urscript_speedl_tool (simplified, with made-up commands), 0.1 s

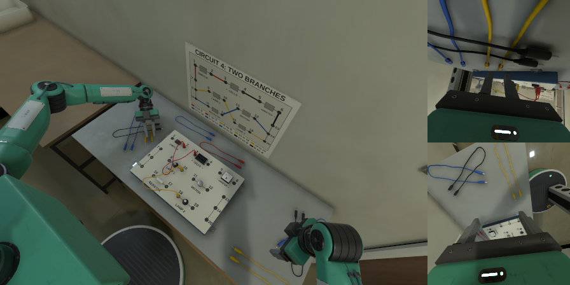R 249 644 77, -11 99 13, -73 0 -68, 90. L -265 864 581, 17 59 -79, 98 0 21, 25. Base. Camera 898, 5 84 53, 100 -6 0

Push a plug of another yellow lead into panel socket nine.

right: speedl(in_tool([0.000, 0.000, 0.000, 0.00, 0.00, 0.00]), a=5)
right: rq_move(45)
left: speedl(in_tool([0.036, -0.008, 0.027, 0.00, 0.00, 0.00]), a=5)
left: rq_move(197)
set_base([0.000, 0.000, 0.00])
